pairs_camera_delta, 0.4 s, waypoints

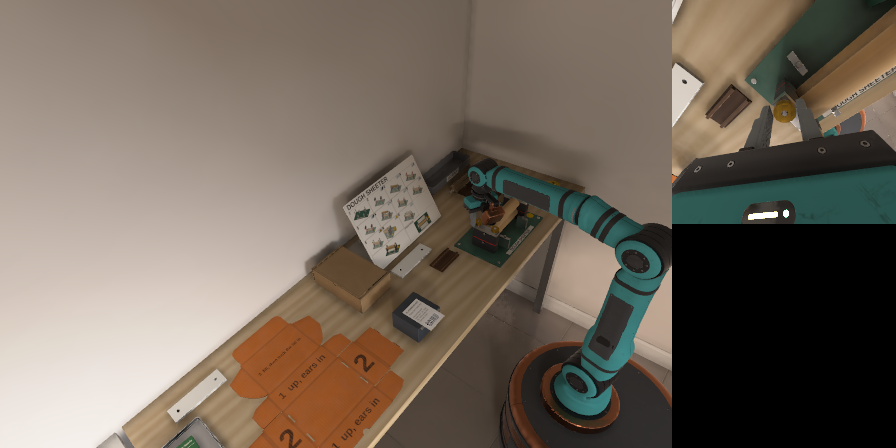R 542 -10 1678, 12 76 64, 95 -27 14, 33. Base. Camera 1269, -13 -75 -64

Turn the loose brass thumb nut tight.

position x=+1 y=+0 z=+0 rotation rx=+5.1 ry=+30.5 rz=+25.6 grip=-9
